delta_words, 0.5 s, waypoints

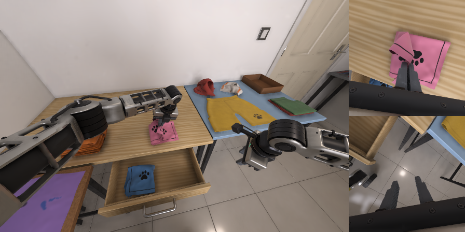R 258 416 227, 0 96 26, 51 -23 83, 36. L -72 442 431, -31 94 15, 94 28 22, 2. Base. Head 0 42. Camera 1329, 0 67 74, 100 0 0

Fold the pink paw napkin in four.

R right 0 L right 33 down 32 away 8 tipaway 2 cw 1 tipleft 4 close 2 B500500500 E500500
